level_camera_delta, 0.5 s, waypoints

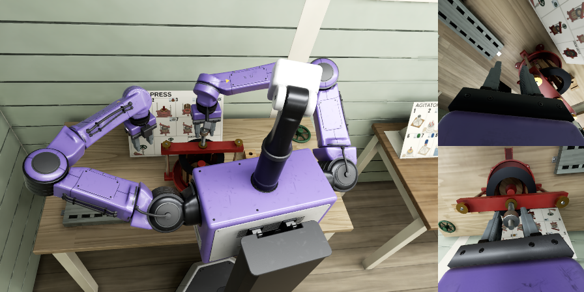R 28 861 752, 0 100 0, -97 0 -23, 41. L -184 898 714, 0 100 0, 74 0 67, 41. Base. Camera 1198, 7 78 63, 100 -9 0

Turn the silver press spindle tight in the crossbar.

R500500500500472500460 L500500500
